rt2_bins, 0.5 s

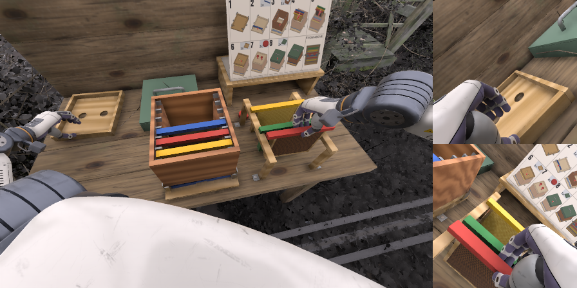R 485 -123 186, 0 0 -100, 80 61 0, 15, tips 16 31 124, 21 61 126, 5 60 125, -13 57 122, -27 57 109. L 319 682 67, 42 7 -91, -89 -14 -43, 37, tips 15 -21 125, 21 -72 125, 4 -73 125, -12 -73 122, -28 -75 110. Base. Head 19 57. Camera 117 22 569, 52 17 -84, 32 -95 0

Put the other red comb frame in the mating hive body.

0 127 133 222 128 128 128 255 128 128 128 128 128 128 128 128 128 128 128 128 128 128 128 128 128 128 128 128 128 157 128 128 128 128 128 128 128 128 128 128 128 128 128 128 128 128 128 128 128 128
